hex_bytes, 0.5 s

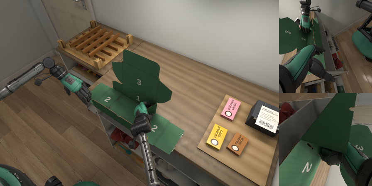R 20 731 457, 61 66 45, -67 11 74, 0, tips 15 37 124, 21 51 124, 5 51 124, -12 53 121, -28 52 109. L -357 701 547, -4 100 3, -89 -5 45, 96, tips 15 12 123, 21 -105 125, 4 -106 126, -13 -106 122, -28 -103 103. Base. Camera 1610, -4 78 63, 100 5 0

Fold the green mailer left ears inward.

8067FF80480B7FF7FCFFF800800800800800800800800800800800800800800800B056AC8B880181076C000800800800800800800800800800800800800800800800800800800
